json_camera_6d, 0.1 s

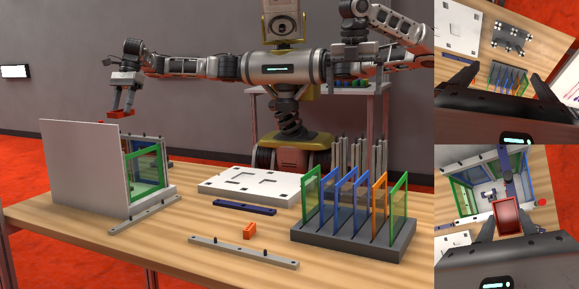R -313 -116 1429, -18 98 -11, -81 -9 58, 49. L 357 -143 1145, 7 97 24, 87 6 -49, 110. Base. Camera 477, -7 -97 -24
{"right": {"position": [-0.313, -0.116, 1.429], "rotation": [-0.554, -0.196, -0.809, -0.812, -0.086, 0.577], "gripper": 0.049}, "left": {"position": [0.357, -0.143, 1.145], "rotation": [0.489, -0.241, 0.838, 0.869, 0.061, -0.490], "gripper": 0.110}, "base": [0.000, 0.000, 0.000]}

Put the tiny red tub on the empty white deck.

{"right": {"position": [-0.273, -0.110, 1.424], "rotation": [-0.554, -0.193, -0.810, -0.813, -0.083, 0.576], "gripper": 0.039}, "left": {"position": [0.357, -0.143, 1.144], "rotation": [0.489, -0.240, 0.838, 0.869, 0.061, -0.490], "gripper": 0.110}, "base": [0.000, 0.000, 0.000]}
